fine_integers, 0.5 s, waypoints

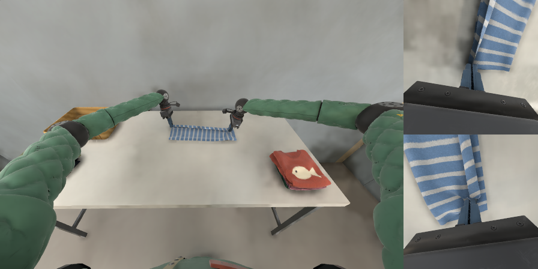R 859 -193 825, 14 21 -97, 99 -4 14, 2. L 903 218 825, -26 -20 -95, -97 4 26, 2. Base. Head 0 42. Camera 149 -1 1431, 73 0 -68, 0 -100 0
85860,-19255,82545,-21952,-21419,-3836,190,90292,21764,82466,19794,-19990,-611,190,0,0,0,13,7342

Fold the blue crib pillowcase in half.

85889,-19319,82509,-21961,-21500,-3884,1690,90338,21860,82387,19789,-19982,-620,790,1,0,1,13,7336
